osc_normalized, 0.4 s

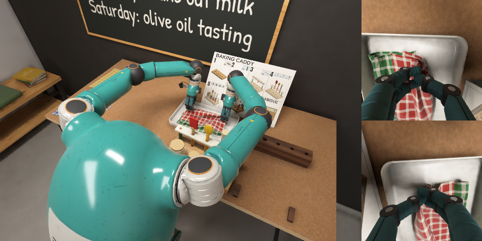R 609 -134 41, -13 0 -99, -99 -4 13, 0, tips 0 1 142, 12 0 142, -12 11 147. L 592 60 45, -13 0 -99, 99 3 -13, 0, tips 0 -5 140, 12 -9 145, -12 -6 144. Base. Camera -195 -326 828, 61 35 -71, 50 -87 0

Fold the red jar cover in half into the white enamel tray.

[0.008, -0.002, -0.006, -0.001, -0.006, 0.000, 1.00, 0.000, -0.014, 0.008, 0.000, 0.007, 0.003, 0.000, 0.015, 0.011, 0.016, -0.002, -0.006, 0.002, -0.006, 0.000, 1.00, 0.000, 0.014, 0.015, 0.000, -0.009, 0.010, 0.000, -0.009, 0.010, 0.000, 0.000, 0.000]
